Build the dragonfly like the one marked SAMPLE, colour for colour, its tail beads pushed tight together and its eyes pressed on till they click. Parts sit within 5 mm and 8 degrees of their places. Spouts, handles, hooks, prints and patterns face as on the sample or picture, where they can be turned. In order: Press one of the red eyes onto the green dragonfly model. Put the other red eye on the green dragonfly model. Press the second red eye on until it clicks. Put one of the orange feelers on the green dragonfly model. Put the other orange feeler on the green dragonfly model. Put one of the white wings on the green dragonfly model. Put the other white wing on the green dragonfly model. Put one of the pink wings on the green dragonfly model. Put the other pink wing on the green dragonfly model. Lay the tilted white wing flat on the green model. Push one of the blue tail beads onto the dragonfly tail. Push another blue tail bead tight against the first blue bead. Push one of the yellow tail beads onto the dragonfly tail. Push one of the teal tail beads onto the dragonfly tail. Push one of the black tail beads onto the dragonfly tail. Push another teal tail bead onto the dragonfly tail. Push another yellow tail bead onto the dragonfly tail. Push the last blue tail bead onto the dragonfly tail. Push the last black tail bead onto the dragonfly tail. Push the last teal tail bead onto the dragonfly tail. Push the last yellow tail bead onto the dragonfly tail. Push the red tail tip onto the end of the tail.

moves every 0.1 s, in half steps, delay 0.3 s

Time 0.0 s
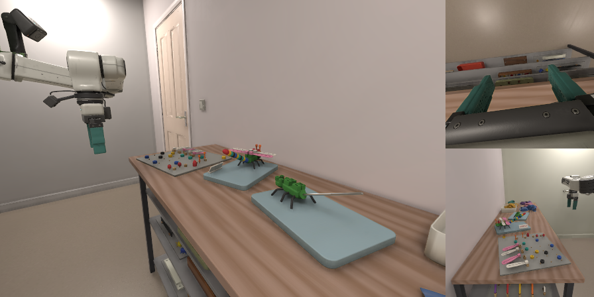C514 R404539394500600500440500580094e371487469

hold
B501500499
B504500498
B508499496
B511499494
B515498491
B518498489
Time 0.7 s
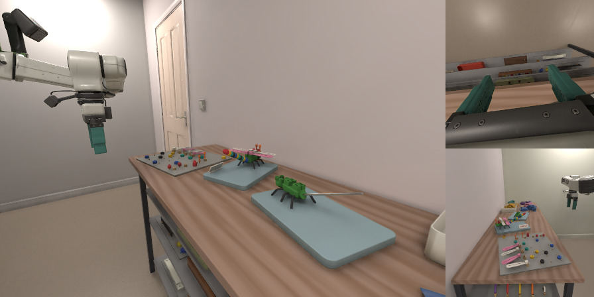C514 R406539394500600500440500580094e374487469

B522498488
B525498486
B528497484
B530496482
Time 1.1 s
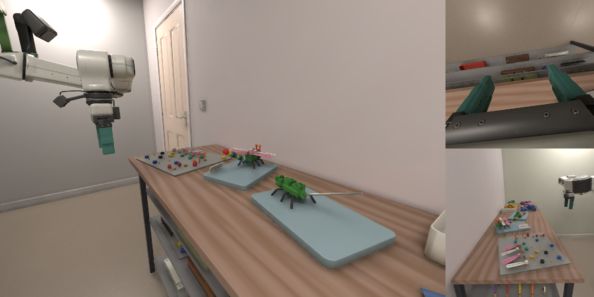C514 R414539393500600500443500582094e384487469

B532496481
B534496480
B536496479
B538496479
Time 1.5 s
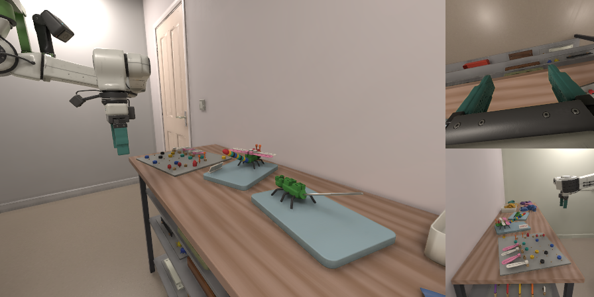C514 R429539389500600500448500585094e401487468

B538496478
B538496478
B539496478
B539496478
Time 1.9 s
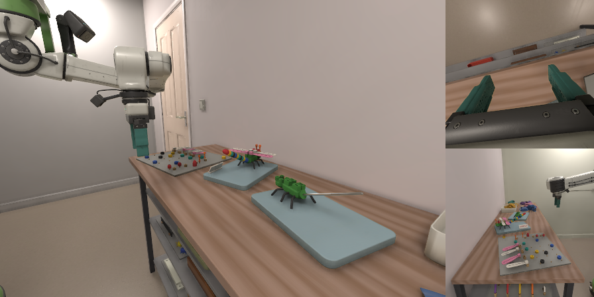C514 R443539385500600500453500588094e423487465

R500500500 B538496477
B537495478
B536496479
B535496480
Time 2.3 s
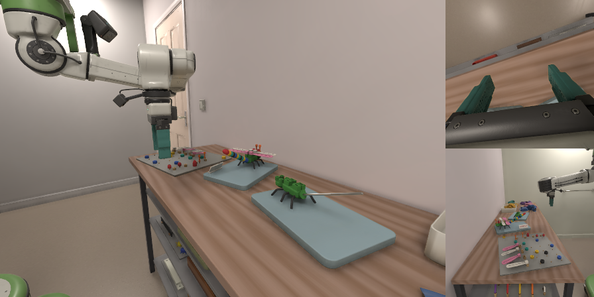C514 R460539380500600500459500591094e444487460

B533497482
B530497483
B527497484
B525497486
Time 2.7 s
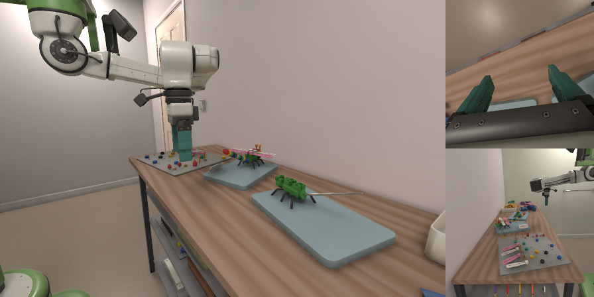C514 R474539374500600500465500594094e464487455

B522498488
B518498489
B515498491
B511499493
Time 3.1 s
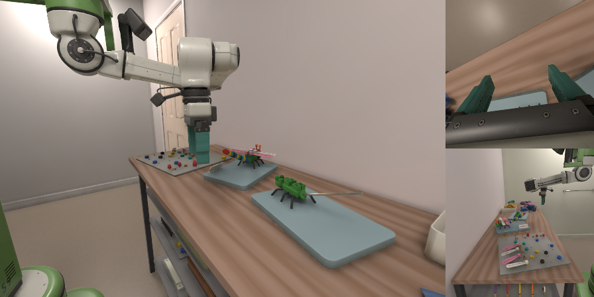C514 R485539368500600500470500595094e478487451

B507500496
B504500498
hold
hold
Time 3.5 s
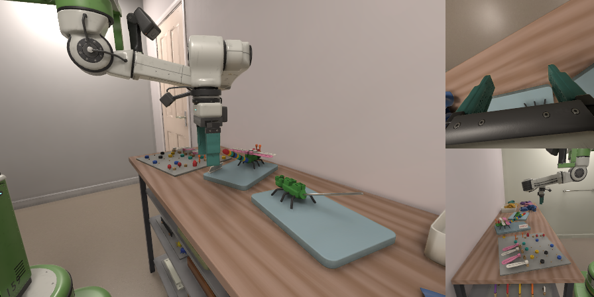C514 R489539366500600500471500596094e484487448

hold
hold
R493504519500498500500
R483510541500496500460
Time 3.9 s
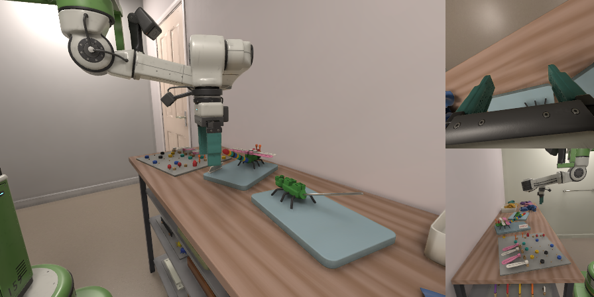C514 R489539366500600500471500596094e485487448

R473516566500494500460
R465520584500494500460e451514584
R459524597500492500460e437512596
R460524601500492500460e425512597
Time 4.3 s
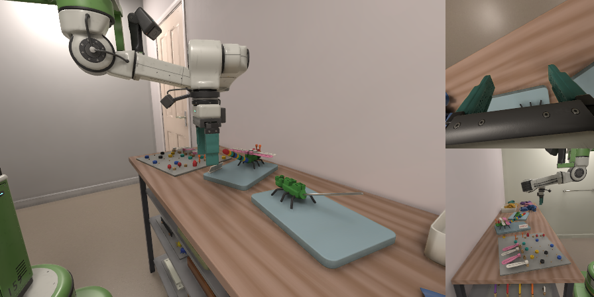C514 R486541374500600500469500595092e480489456

R460524601500492500460e416508594
R458526601502490502464
R458526603502490502500
R458524603500492500500
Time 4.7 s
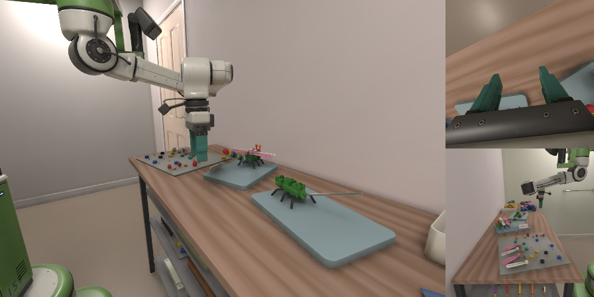C514 R477547398500600500462501593051e465492477

R458524601500492500500e377492576
R460524601500492502500e376484564
R460524603502492502500e370482554
R460524603502490500500e365482543
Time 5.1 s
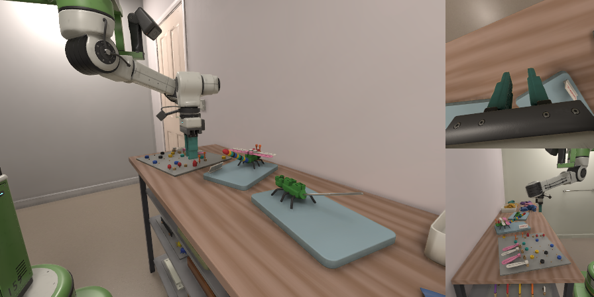C514 R469552418500600500457501590029e440493495

R460524601500490500500e365478531
R460526601500492500500e368476520
R458526601500492500500e374472509
R458524603500490500500
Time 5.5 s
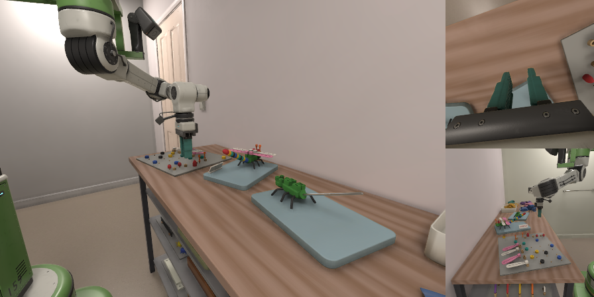C514 R460558440500600500451500587029e411488505

R460524603500490500500
R460524601502492500500
R461524596502492502500
R464522590500492500500
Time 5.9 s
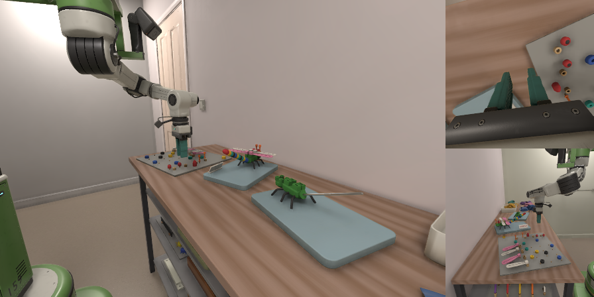C514 R452563462500600499445501584029e385483506

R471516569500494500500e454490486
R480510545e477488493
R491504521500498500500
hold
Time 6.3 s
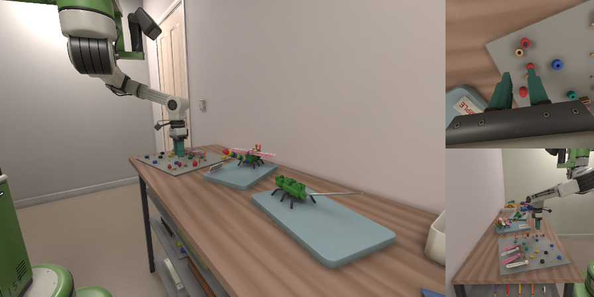C514 R444568482500600500441500581029e370481503

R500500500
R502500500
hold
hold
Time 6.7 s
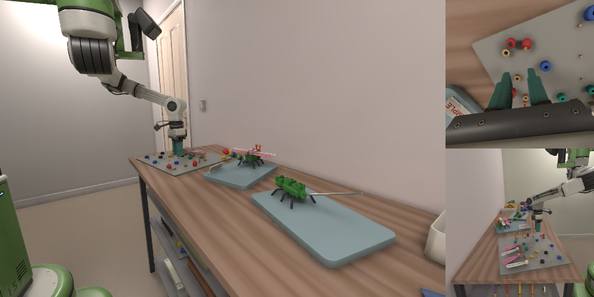C514 R443569483500600500440500580029e368480502

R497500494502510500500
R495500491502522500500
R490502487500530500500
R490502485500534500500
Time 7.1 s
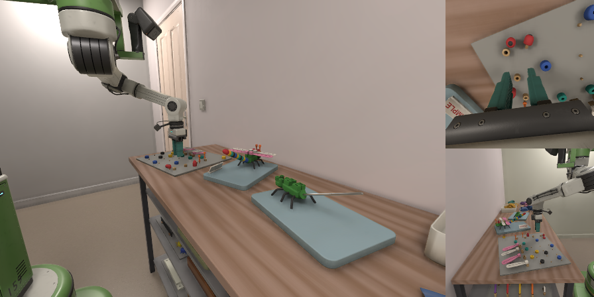C514 R443569483500600500443500582029e369480502

R490502485500536500500
R490502485500536502500
R488502486500536502500
R488502486500536500500
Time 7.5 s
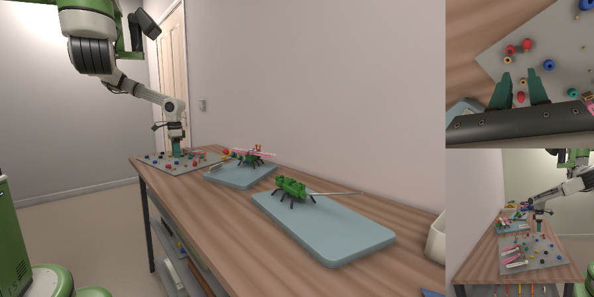C514 R441569480500600500467500594029e368478502

R490502485500536500500
R490502485500536500500e508484503
R490502485500536500500
R490506487500534500500
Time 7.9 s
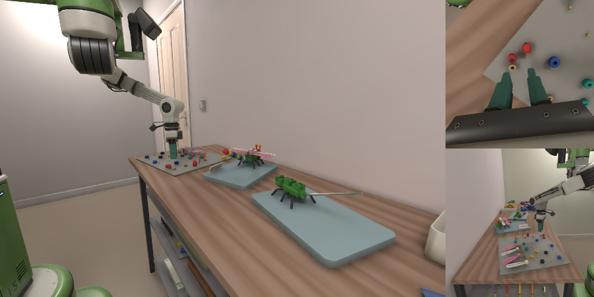C514 R438570477500600501490499600029e369476503

R492518489500524500500
R495532493500514500500
R497538496
R500536498500502500500
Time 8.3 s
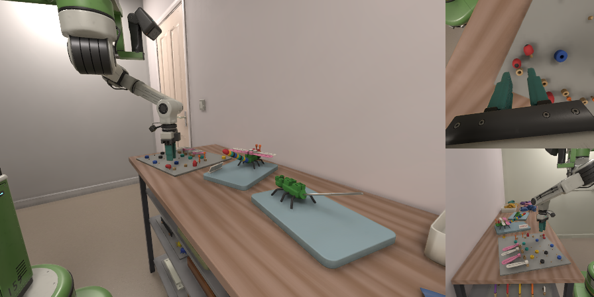C514 R437572475500600501514499599029e370474503

R500524500
R500510500
hold
hold
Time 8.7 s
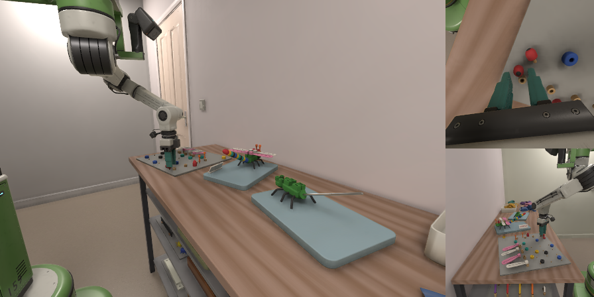C514 R436579474500600501517499599029e371479503

R500500500500500500492
hold
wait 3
R500498500500500500492
hold
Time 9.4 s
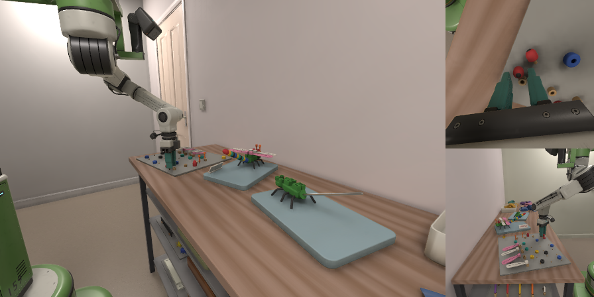C514 R436580474500600501517499599025e371479503

R500500500500500500493
hold
R500500500500500500493
hold
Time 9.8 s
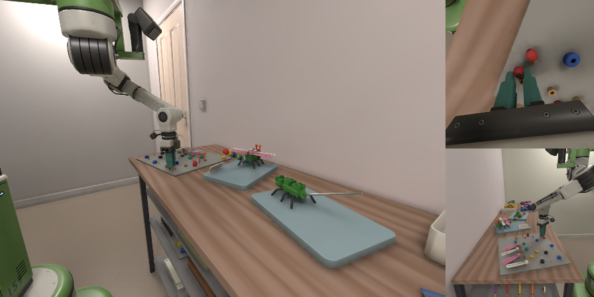C514 R436580474500600501517499599016e371479503

hold
R500480498
R500460498
R505452495
R513454492
R517454490
R517456490e505486503
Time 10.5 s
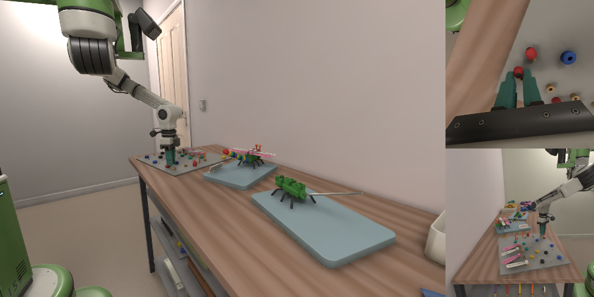C514 R436574474500600501517499599016e371475503

R517464490e500512498
R520474487
R522478487
R524478487e517512506
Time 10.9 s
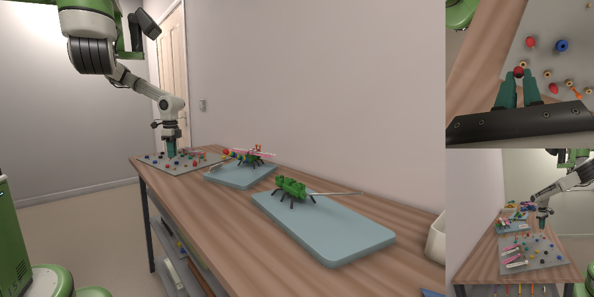C514 R440565472500600501517499598016e372473504

R522476487e510530501
R524476485500498500500
R537472477500490500500e538520509
R552468470500480500500e556538508
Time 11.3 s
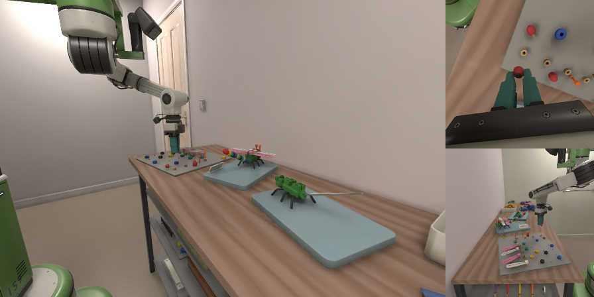C514 R445560469500600501517499599016e375476505

R565468463500472500500e578540509
R575468455500468500500
R584470450500472500500
R588472447500476500500
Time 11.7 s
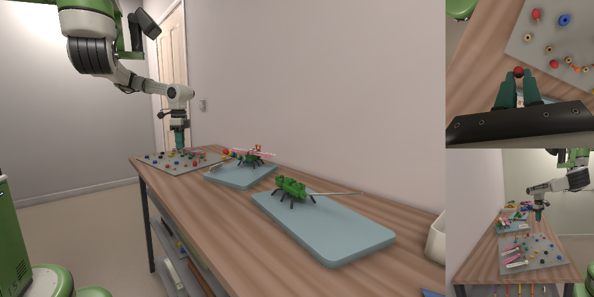C514 R456552462500600500504500600016e387482506

R590472447500476498500e624490491
R586472450500478498500e615480486
R565480463500484498500e585486484
R543486474500490498500
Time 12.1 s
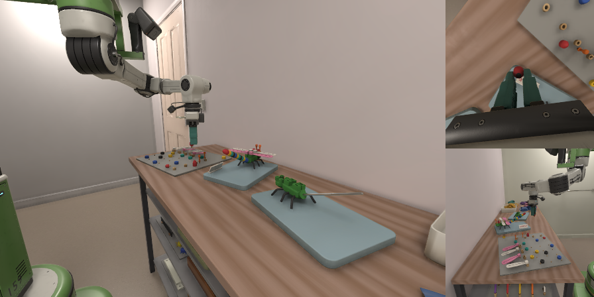C514 R474546451499600500484499599016e413484506

R530490482500492500500
R530492484500492500500
R530492482500492500500
R530490482500492500500
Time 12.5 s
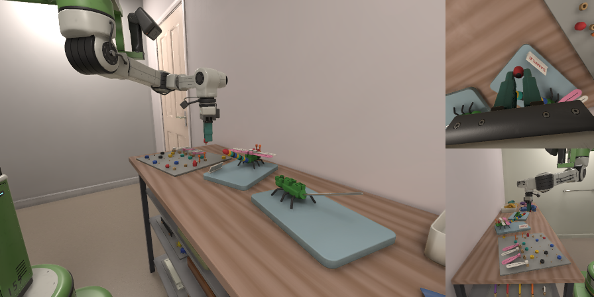C514 R485543445500600501475499597016e427482503

R530490482500492498500
R530490484500494498500
R528490482500494500500
R530490482500492500500
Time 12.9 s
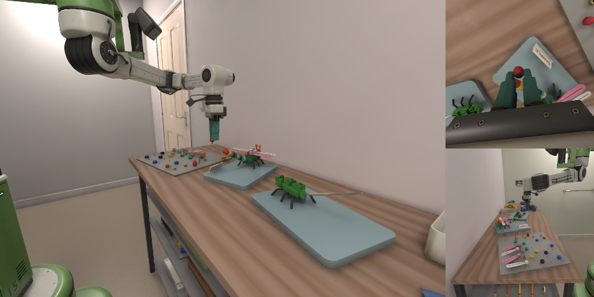C514 R491541441500600501470499595016e435481500

R530490482500492500500
R534490481500492500500
R556484468500486500500e555488472
R578480453500480498500e577486455
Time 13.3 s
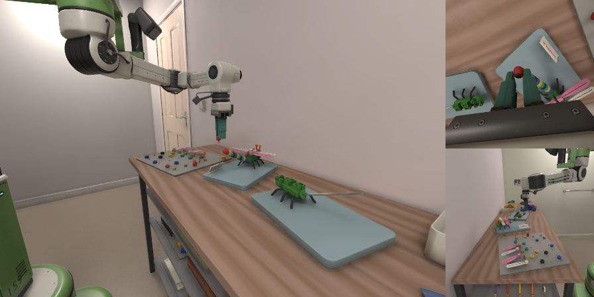C514 R497539437500600500464500593016e442481497

R591480445500476498500e587484441
R593484445500474500500
R594490447500472500500
R592498447500470498500
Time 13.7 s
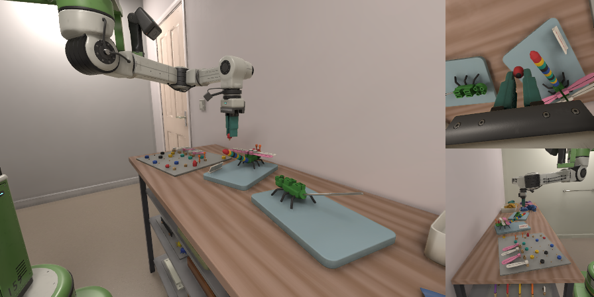C514 R511536429500600500454500589016e457478488

R592508447502470498500
R590522447502468498500e565504416
R582542452500466498500e550522422
R571562460500464498500
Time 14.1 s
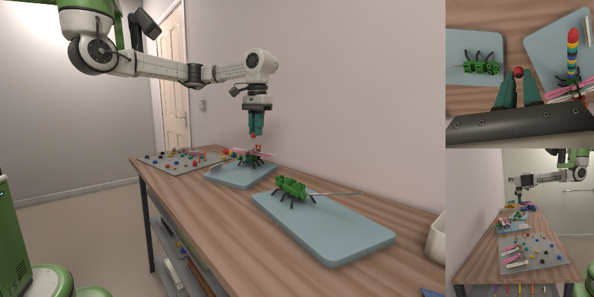C514 R533535416499600500434499575016e473478472

R551578473500468498500
R532584483502472498500
R513570494502480498500
R504550497500488498500
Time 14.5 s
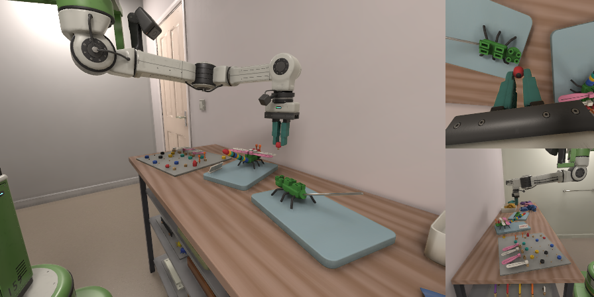C514 R547544407499600500419499558016e482484455

R500524502
hold
R498500500
hold
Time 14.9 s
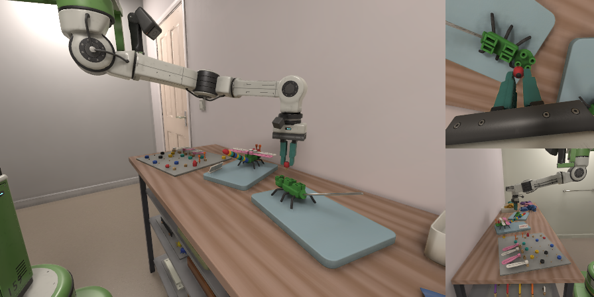C514 R550558406500600500412500547016e482490452

hold
R502506502502500502500
R505514505
R505520503
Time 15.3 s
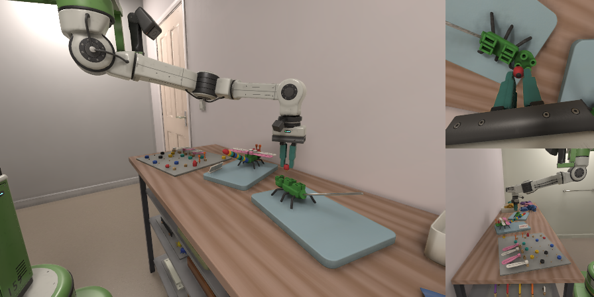C514 R550558406500600500412500547016e482491452

R505520503502500500500
R502516502
R500510500
R500508500
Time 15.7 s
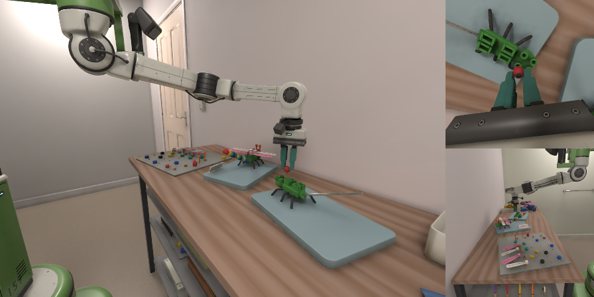C514 R551561407499600501412499547016e483492450

R500510500
R500512500
R498512500
R498512500
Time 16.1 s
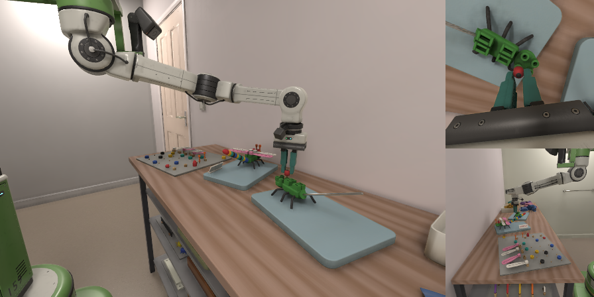C514 R551564407499600502412498547016e482493449

R498516500
hold
hold
R498514500
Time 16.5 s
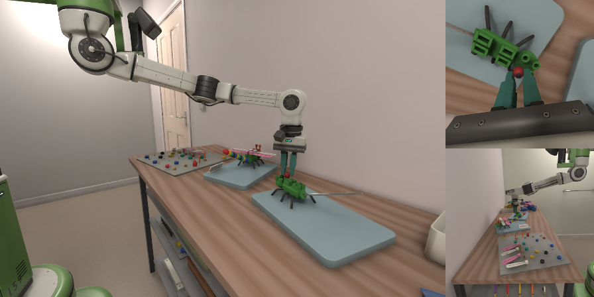C514 R551565407500600502412499547016e482494449

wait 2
R498508500e502496500
R498502500502500500510
R498500500500500500505
hold
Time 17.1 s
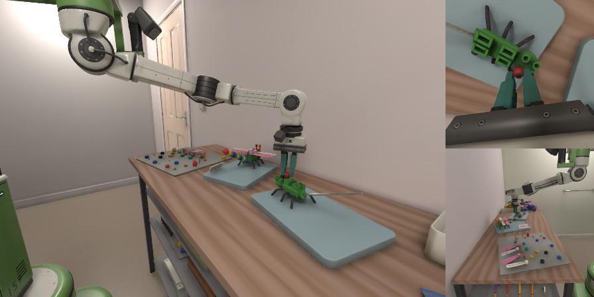C514 R551565407500600501412499547016e482494449

hold
hold
hold
hold
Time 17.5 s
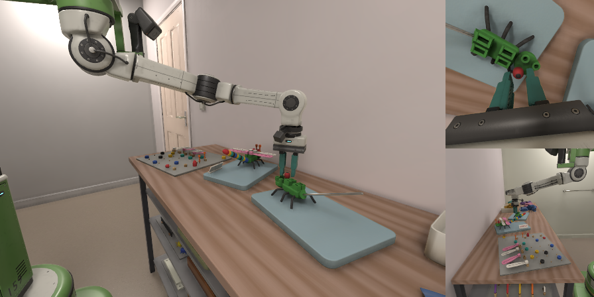C514 R551566407500600501412499547024e482494450

hold
R500478500
R498458500500498500507
R483448510500496500500
R468452519496492503500
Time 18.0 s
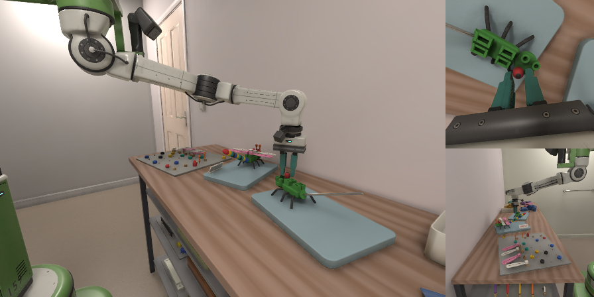C514 R551563407500600502412499547021e483493450

R459460524491482505500
R455472524487472506500e468500557
R450476529485468506500
R444474532484468504500
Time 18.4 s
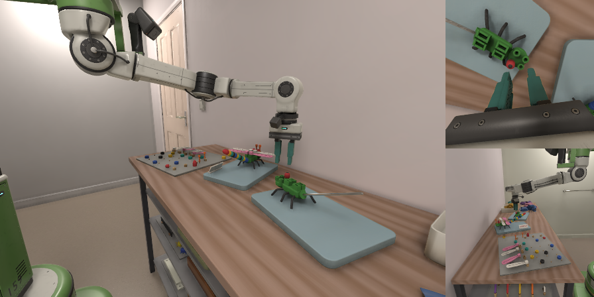C514 R546554410498600498408499540028e479490458

R438474535484466504500
R437474537482466504500
R437474537482466502500
R437472537484468500500e422518563
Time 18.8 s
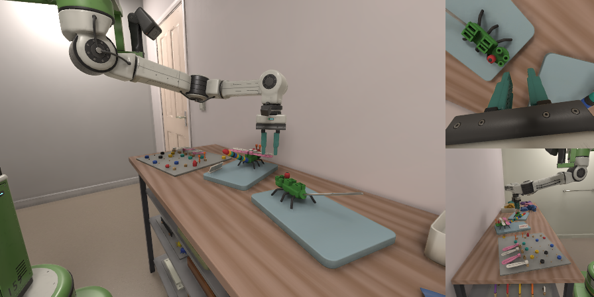C514 R534549417497599487401499517028e468492473

R439472537484468500500e419516558
R439472537482466501500e414524550
R440474537484466498500e409526545
R441472539483468496500e407526539
